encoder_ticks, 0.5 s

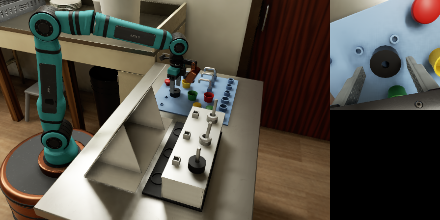R joints -23 3 102 0 75 30, 628 245 54, 0 0 -100, 11 99 0, 68. Base. Camera 913 -887 748, -23 78 -58, 95 31 3
1782,2077,3206,2049,2905,2387,68,0,0,2048

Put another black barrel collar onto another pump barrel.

1782,2083,3231,2048,2875,2388,68,0,0,2048
